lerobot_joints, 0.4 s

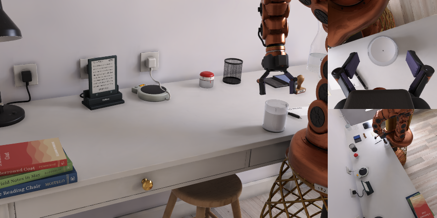R joints 96 1 -21 32 -137 -28 -17, 84 -226 125, 12 41 -90, 97 -26 1, 96. Torso joints 479. Camera 1045 821 636, -42 -82 -39, -90 44 3
{"j1.pos": 96.0, "j2.pos": 0.8, "j3.pos": -21.4, "j4.pos": 32.0, "j5.pos": -137.1, "j6.pos": -28.4, "j7.pos": -17.2, "grip.pos": 100, "t1.pos": 479.2}

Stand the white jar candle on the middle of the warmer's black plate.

{"j1.pos": 92.5, "j2.pos": 2.3, "j3.pos": -20.2, "j4.pos": 33.7, "j5.pos": -134.9, "j6.pos": -25.2, "j7.pos": -18.7, "grip.pos": 100, "t1.pos": 479.2}
